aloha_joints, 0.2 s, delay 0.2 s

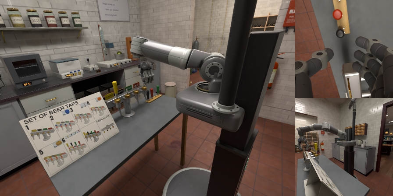R joints -25 74 -79 77 39 102 105, 685 -154 1015, -5 1 -100, -99 12 5, 42, tips 0 -34 176, 30 32 178, 0 32 178, -30 31 178. Torso joints 847. Base. Camera -190 668 1392, 66 -62 -42, -70 -71 -6
[-0.428, 1.299, -1.371, 1.349, 0.675, 1.782, 1.841, 0.28, 0.000, -0.034, 0.176, 0.030, 0.032, 0.178, 0.000, 0.032, 0.178, -0.030, 0.031, 0.178, 0.847, 0.000, 0.000, 0.000]

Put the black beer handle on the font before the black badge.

[-0.385, 1.395, -1.349, 1.323, 0.790, 1.718, 1.899, 0.28, 0.000, -0.035, 0.176, 0.030, 0.032, 0.178, 0.000, 0.031, 0.178, -0.030, 0.031, 0.178, 0.846, 0.000, 0.000, 0.000]
